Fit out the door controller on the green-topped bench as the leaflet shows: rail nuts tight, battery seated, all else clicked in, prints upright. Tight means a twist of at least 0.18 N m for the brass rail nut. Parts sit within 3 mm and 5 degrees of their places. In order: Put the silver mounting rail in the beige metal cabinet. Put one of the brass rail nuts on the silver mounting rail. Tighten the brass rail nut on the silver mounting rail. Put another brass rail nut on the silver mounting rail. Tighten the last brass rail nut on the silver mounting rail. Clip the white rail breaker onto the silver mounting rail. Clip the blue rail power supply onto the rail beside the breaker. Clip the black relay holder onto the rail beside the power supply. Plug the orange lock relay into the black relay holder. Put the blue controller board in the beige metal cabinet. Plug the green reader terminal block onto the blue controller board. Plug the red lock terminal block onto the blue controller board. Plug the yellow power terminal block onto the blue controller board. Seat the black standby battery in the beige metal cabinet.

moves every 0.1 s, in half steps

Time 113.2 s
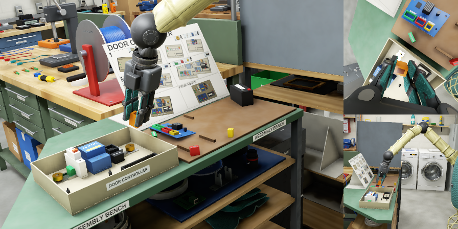C520 R467593504477596515577528442027e587483488

R401510488472542469500e368584489
R418520489475534468500e376590487
R452534494484520481500
R483542497493508493500
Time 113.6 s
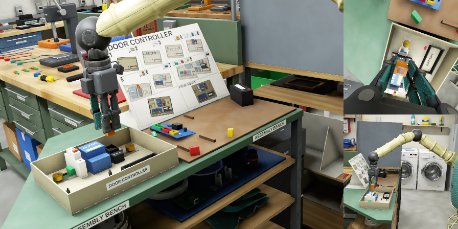C520 R450596502499600501564502423027e562500485

R501536498
R503522499502500501500
R500514500
hold
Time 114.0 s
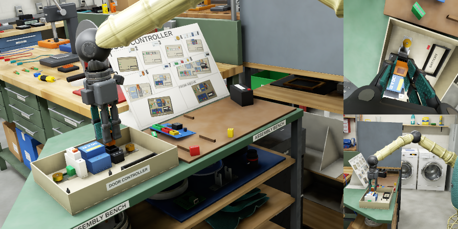C520 R449603502500600500562500422027e560502486

hold
hold
hold
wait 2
R503500499
